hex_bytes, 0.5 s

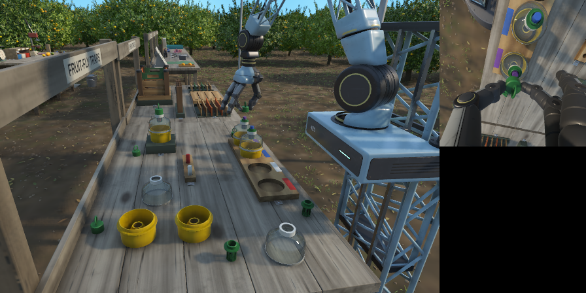R 121 321 1236, -2 100 -1, -91 -3 -42, 25, tips 0 -24 174, 30 95 176, 0 24 177, -30 98 175. Base. Camera 518, 1 39 92, 100 -1 0

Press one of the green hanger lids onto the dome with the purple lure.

84B8358938077F278AEE8800800800800800800800800800800800800800800800
